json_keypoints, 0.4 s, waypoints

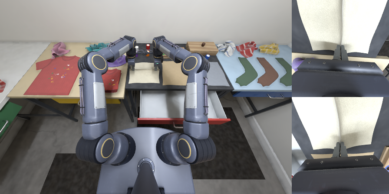R 646 -73 841, 0 0 -100, 100 -1 0, 2. L 644 113 842, 0 -1 -100, -100 0 0, 2. Base. Head 0 60. Camera 41 14 1426, 50 -1 -87, 0 -100 1
{"right": {"points": [646.3, -73.5, 960.8, 635.1, -73.2, 840.9, 657.3, -73.4, 840.8]}, "left": {"points": [643.6, 113.9, 961.6, 632.9, 113.4, 841.6, 654.8, 113.3, 841.7]}, "base": [0.0, 0.0, 0.000], "head": [0.001, 1.048]}

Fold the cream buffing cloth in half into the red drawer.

{"right": {"points": [645.7, -72.7, 1000.9, 634.0, -73.1, 880.8, 659.4, -73.0, 881.0]}, "left": {"points": [644.9, 113.6, 1003.0, 635.1, 113.4, 882.9, 655.1, 113.4, 883.0]}, "base": [-0.1, -0.5, 0.000]}
